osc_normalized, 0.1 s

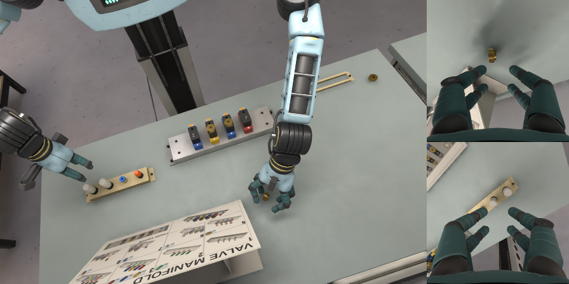R 413 -300 170, 0 0 -100, -61 -79 0, 33, tips 18 -24 131, 19 25 131, -19 25 131, -19 -24 131. L 631 164 61, 30 -31 -90, 73 69 1, 36, tips 19 26 131, 19 -26 131, -19 -26 131, -19 26 131. Base. Camera 765 67 763, -45 1 -89, 29 95 -14

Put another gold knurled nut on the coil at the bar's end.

[0.000, 0.000, 0.000, 0.000, 0.000, 0.000, 0.41, 0.000, 0.000, 0.000, 0.000, 0.000, 0.000, 0.000, 0.000, 0.000, 0.000, 0.000, 0.000, -0.003, 0.001, -0.036, 0.000, 0.000, 0.000, 0.28, 0.003, 0.015, 0.000, 0.000, -0.013, 0.000, 0.000, -0.019, 0.003, 0.000, 0.019, 0.003, 0.000, 0.000, 0.000]
